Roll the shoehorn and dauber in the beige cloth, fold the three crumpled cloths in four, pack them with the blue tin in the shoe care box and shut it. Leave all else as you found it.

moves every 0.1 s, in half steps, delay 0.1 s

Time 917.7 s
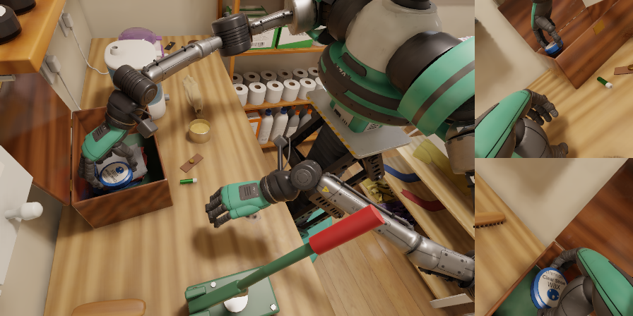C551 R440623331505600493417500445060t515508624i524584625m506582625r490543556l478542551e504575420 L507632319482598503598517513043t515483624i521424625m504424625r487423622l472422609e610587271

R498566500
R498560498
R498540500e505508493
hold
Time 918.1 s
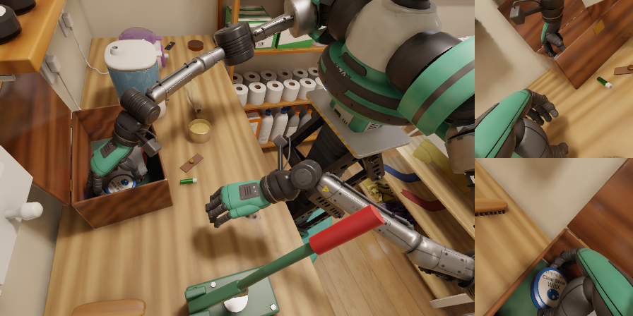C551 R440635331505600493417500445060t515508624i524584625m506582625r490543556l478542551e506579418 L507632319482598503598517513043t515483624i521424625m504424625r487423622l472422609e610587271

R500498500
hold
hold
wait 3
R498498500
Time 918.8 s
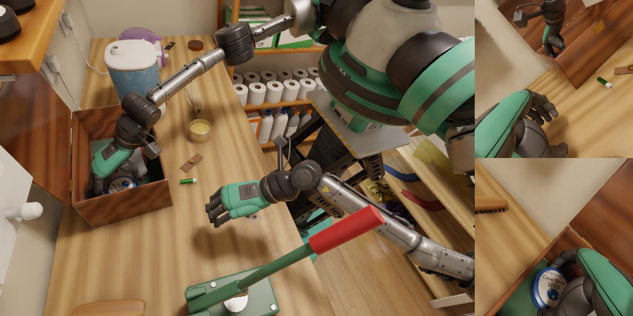C551 R440635331505600493417500445060t515508624i524584625m506582625r490543556l478542551e506579418 L507632319482598503598517512043t515483624i521424625m504424625r487423622l472422609e610587271

hold
R500498500
hold
hold
R500516500
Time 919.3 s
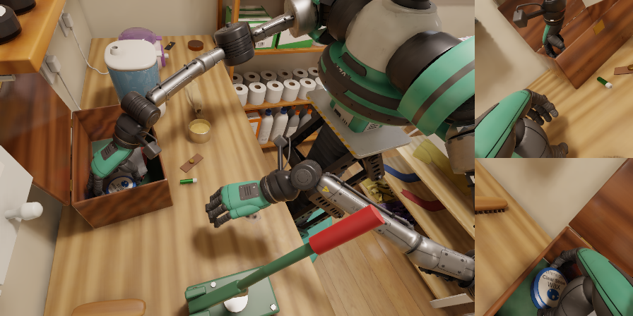C551 R440635331505600493417500445060t515508624i524584625m506582625r490543556l478542551e506579418 L507632319482598503598517512043t515483624i521424625m504424625r487423622l472422609e610587271

R500534500
R500544500
R500540500
R500532500
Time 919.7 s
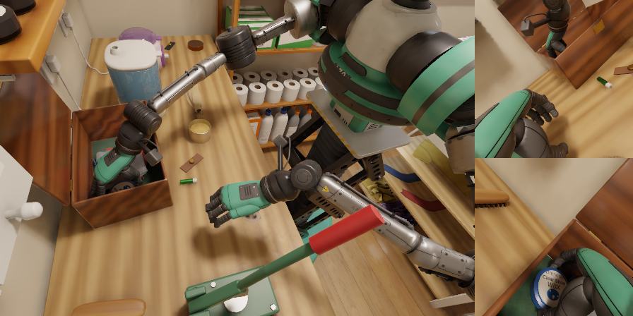C551 R439642331505600493417500445060t515508624i524584625m506582625r490543556l478542551e508581415 L507632319482598503598517513043t515483624i521424625m504424625r487423622l472422609e610587271

R500522500
R500516502
R500512500
R500508500
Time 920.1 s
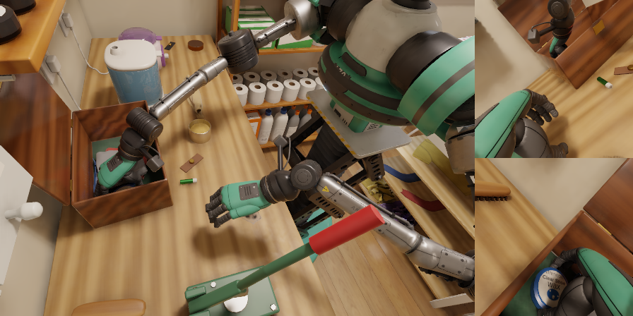C551 R439646331505600493417500445060t515508624i524584625m506582625r490543556l478542551e509582414 L507632319482598503598517512043t515483624i521424625m504424625r487423622l472422609e610587271

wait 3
Rt501512500i499494500m500495500
Rt500501500i500500501m500500501
Rt500499500i500501500m500501500
Rt500499500i500501500m500502500
Rt500498500i500502499m500502499
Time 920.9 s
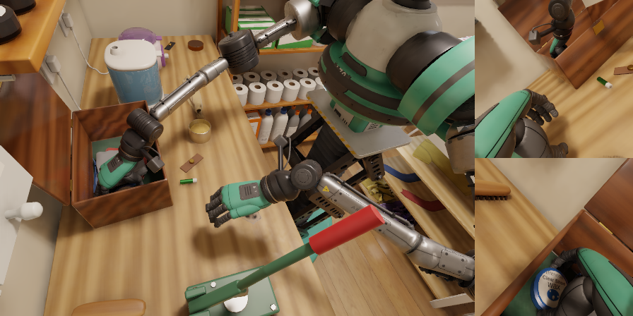C551 R439646331504600493417500445064t515506624i524586625m506584625r490543556l478542551e509582413 L507632319482598503598517512043t515483624i521424625m504424625r487423622l472422609e610587271

Rt500498500i500503500m500503500
Rt500493500i500508500m500509500r500498504l500499503
Rt500494500
Rt500497500i500504500r500498507l501498506
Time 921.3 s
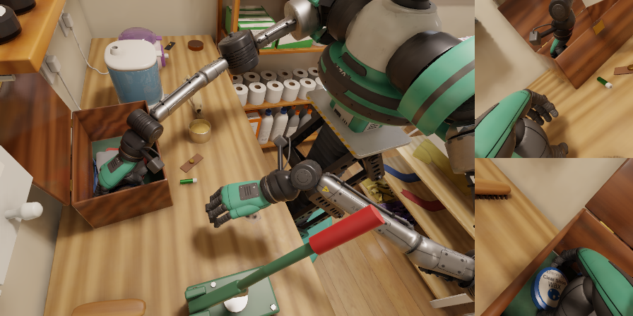C551 R439647331505600493417500445077t515500624i524593625m506592625r490541558l478541553e509582413 L507632319482598503598517512043t515483624i521424625m504424625r487423622l472422609e610587271

R500498500r500500504
Rr500500504l500500503
Rr500500502l500500502
R500492500r500500502l500500502
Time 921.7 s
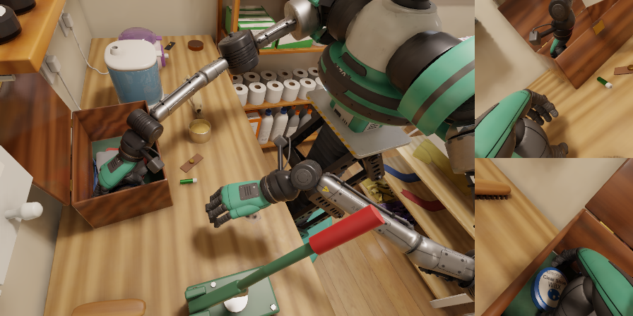C551 R439647331505600493417500445078t514500624i524593625m506593625r490541564l478540557e509582413 L507632319482598503598517512043t515483624i521424625m504424625r487423622l472422609e610587271

R500480500r500500502
R502468500
R502466502r500499501
R502460504r500499501l501500501
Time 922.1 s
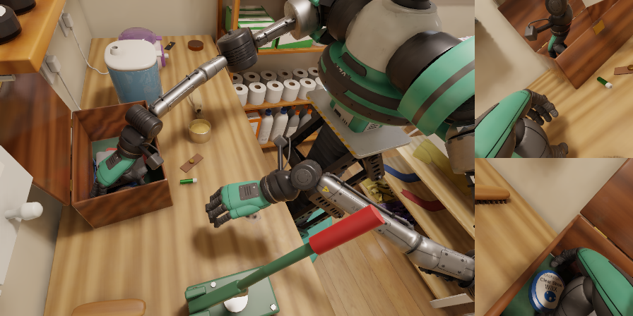C551 R440642331504600493417500445078t515500624i524593625m506593625r490541565l478539559e508581416 L507632319482598503598517512043t515483624i521424625m504424625r487423622l472422609e610587271

R502450504
R504440502
R504436502e486476519
R504434504e486474519
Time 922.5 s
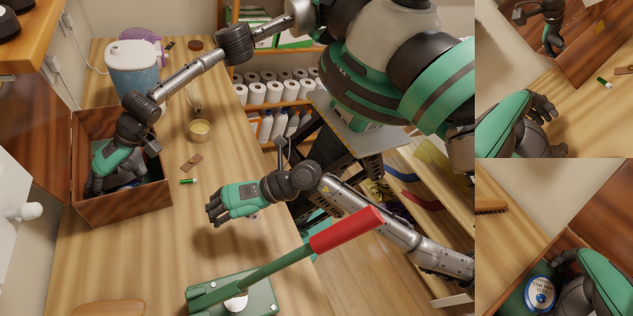C551 R440631331504600493417500445078t515500624i524593625m506593625r490540566l479539560e505578420 L507632319482598503598517512043t515483624i521424625m504424625r487423622l472422609e610587271

R507430505e484472522
R509428507
R509424507
R513432513
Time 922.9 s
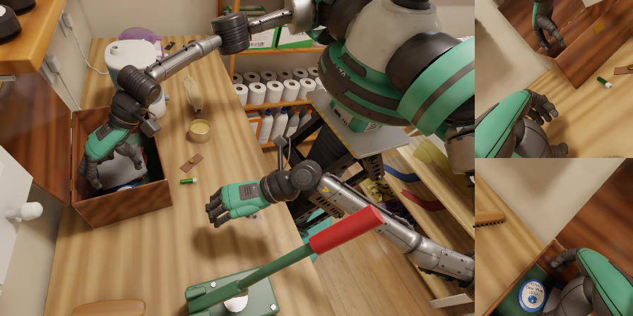C551 R442616333504600493417500445078t515500624i524593625m506593625r490540566l479539560e502573424 L507632319482598503598517512043t515483624i521424625m504424625r487423622l472422609e610587271

R526448520
R533462527
R537466529
R530474521
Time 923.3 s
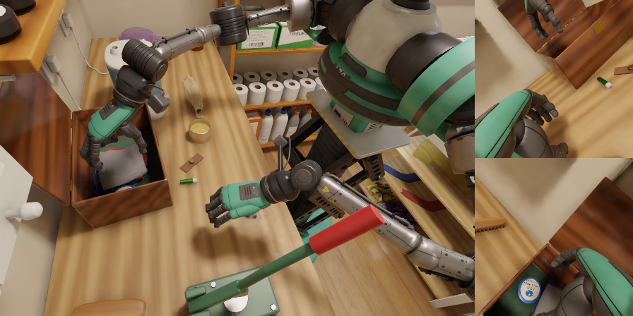C551 R447607337504600493417499445078t515500624i524593625m506593625r490540566l479539560e500572432 L507632319482598503598517512043t515483624i521424625m504424625r487423622l472422609e610587271

R517486510
hold
hold
hold
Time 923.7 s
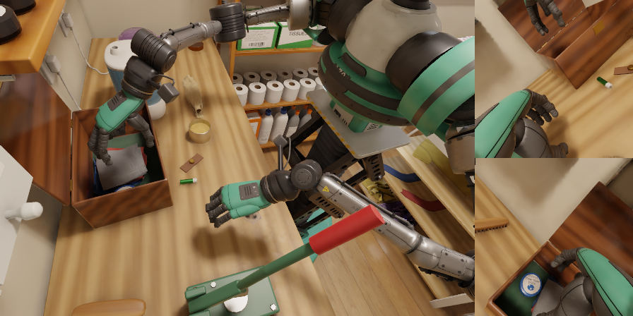C551 R450606339504600493417500445078t515500624i524593625m506593625r490540566l479539560e500572434 L507632319482598503598517513043t515483624i521424625m504424625r487423622l472422609e610587271

B500500499
B497500490
B493500473
B488499454
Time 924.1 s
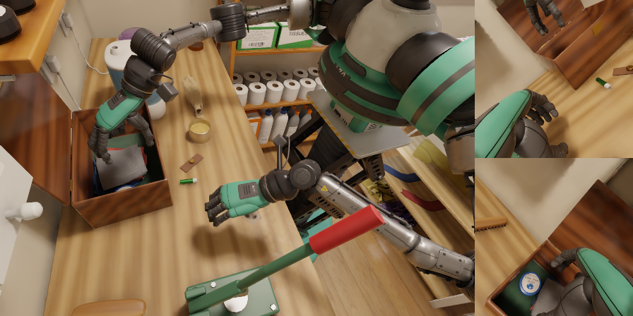C551 R449606343505600493415500447078t515500624i524593625m506593625r490540566l479539560e503572437 L506632322482598504598517510043t515483624i521424625m504424625r487423622l472422609e607587271

B484499441
B482499435
B482500436
B485500445
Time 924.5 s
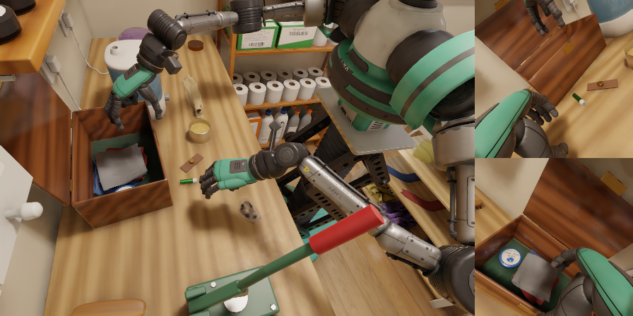C551 R450605372503600492407500462078t515500624i524593625m506593625r490540566l479539560e518572454 L502632341483598506598517493043t515483624i521424625m504424625r487423622l472422609e593587273

B490500460
B495500479
hold
R496502500
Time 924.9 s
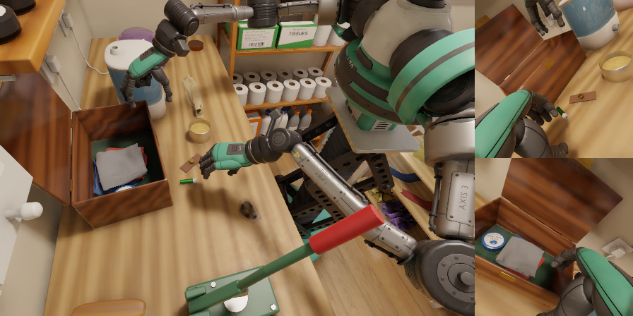C551 R451605384502600492405500469078t515500624i524593625m506593625r490540566l479539560e526572461 L501632349484598507597517485043t515483624i521424625m504424625r487423622l472422609e587587274

hold
hold
hold
R529504531500498502500t500505500i500495500m500495500 L498488524500498498500t500504500i500496500m500496500r500496500l500496500
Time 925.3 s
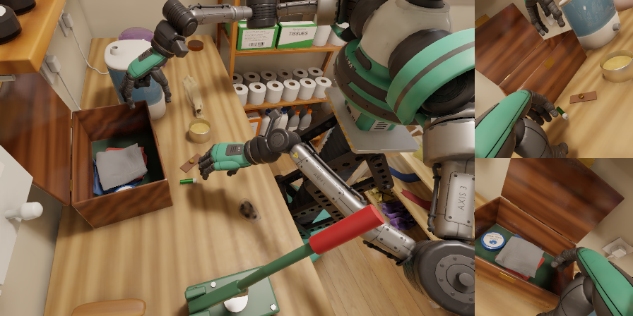C551 R451605383503600492405500469078t515500624i524593625m506593625r490540566l479539560e526572461 L501632349484598508597517485043t515483624i521424625m504424625r487423622l472422609e587587274

R554508563502494502500 L496478547500496496500t500508500i500492500m500492500r500492500l500491500
R570512586502494504500t500505500i500495500m500495500 L496470563498496496500
R571510588502494504500t501506500i499497500r500500499l500500499 L496468565498496496500
R572512583502494502500t500502500i500499500r499500500l500499500 L496468563498494496500m500498500
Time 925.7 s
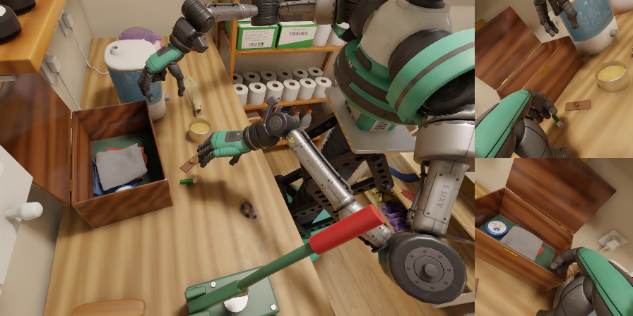C551 R463607398500600494406497466067t515506624i524588625m506588625r490540566l479539560e533575479 L500627359486599506598515488058t515490624i521416625m504417625r487416622l472413609e578594282

R572512581502492502500r499500500 L496470559497494494500
R572512581502492502500r500500501 L496472559497496494500
R566512584502492502500t500499500e571484588 L492472561498496496500t500502500i500498500m500498500r500498500l500499500
R539516593502494500500 L485484578498494496500t500503500i500497500m500497500r500497500l500497500
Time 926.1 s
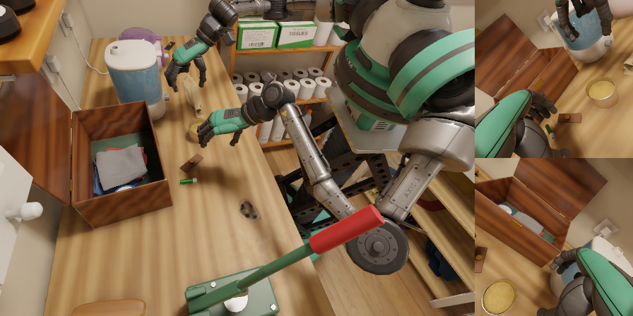C551 R476610414497600495408496461066t515507624i524587625m506588625r490540567l479538560e546575497 L499622371489599504599511491060t515491624i521416625m504415625r487415622l472412609e567600293

R508524602502496500500l500501500 L477498593500494496500r500497500l501498500e432518591
R488528608502496498500r500500499 L472508603500494496500e433514601
R482528608502496498500 L468508604498494496500e441506602
R482524608502496500500 L470506603498494496500e450500607
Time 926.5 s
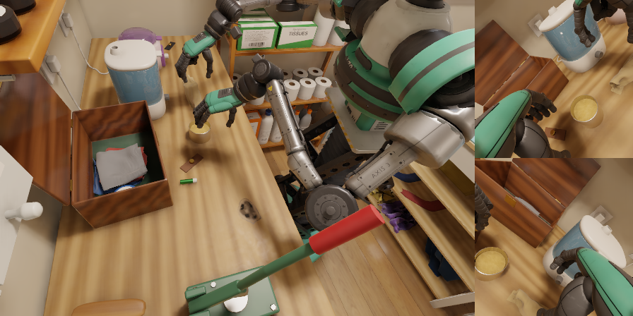C551 R476615435498600496409496459066t515507624i524587625m506588625r490540566l478539560e558571509 L494622391492600503600508495065t515493624i521413625m504413625r487412622l473411609e554603313

R484526606502496502500 L472506603498494496500e458494605
R486526606502496502500 L472508603500494498500e464490604
R484526606502496500500 L470506603500494498500e470482605
R484526606502496500500 L470508603500494496500e474474605
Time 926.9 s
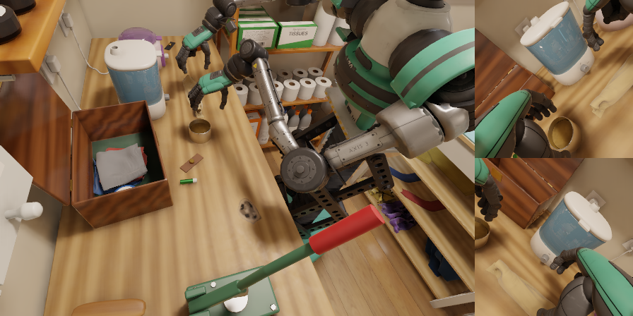C551 R473620456497600497410496456066t515507624i524587625m506588625r490540566l478539560e566567514 L488623411495600501600505499065t515493624i521413625m504413625r487412622l473411609e546601334

R484526602502496500500 L471510599500494496500e469454593
R484534580 L473522577e472454565
R481540554 L477532552e480462540
R481546536 L479544536e489474529
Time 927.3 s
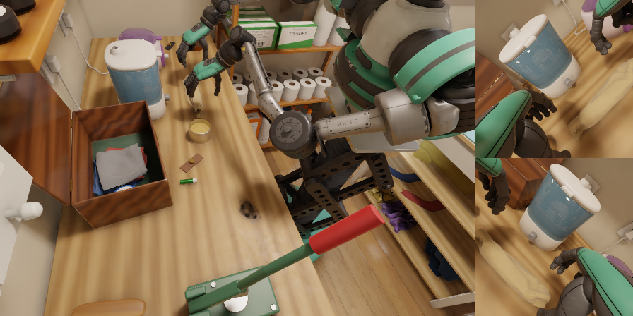C551 R469626473497600498411496454066t515507624i524587625m506588625r490540566l478539560e569567515 L483627428497600499600503502065t515493624i521413625m504413625r487412622l473411609e541593349

R483542532 L479542530e493478529
R488528521 L486526519e496486518
hold
hold
